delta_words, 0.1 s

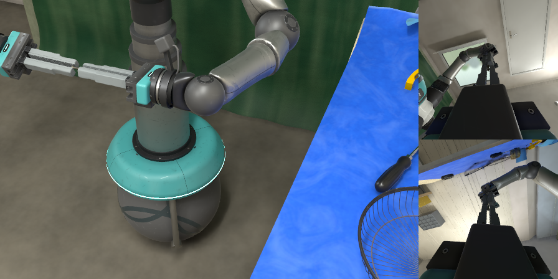R -270 614 858, 93 0 -36, 33 -37 87, 6. L -234 613 844, -94 0 35, -34 -16 -93, 6. Camera 823, -1 68 73, 100 2 0

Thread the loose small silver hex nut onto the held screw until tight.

R right 0 tipaway 28 tipright 11 close 6 L left 1 tipnear 28 cw 1 tipleft 10 close 6
